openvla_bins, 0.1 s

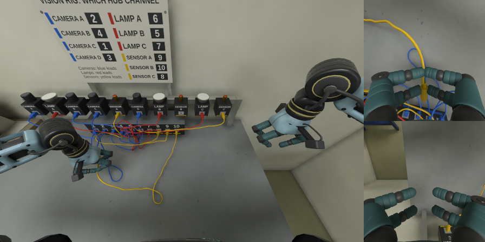R 288 71 399, -1 69 73, -100 0 0, 25, tips 19 -21 109, 19 21 109, -19 21 109, -19 -20 109. L -326 185 482, 0 69 73, -95 23 -22, 0, tips 19 5 107, 19 -6 107, -19 -12 107, -19 11 107. Base. Head 0 47. Camera 574, 0 -69 -73

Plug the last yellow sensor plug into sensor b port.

128 128 128 128 128 128 57 128 128 128 128 128 128 128 128 128 128 128 128 147 121 124 127 140 140 0 128 128 128 128 128 128 128 128 128 128 128 128 128 128 128 128 128
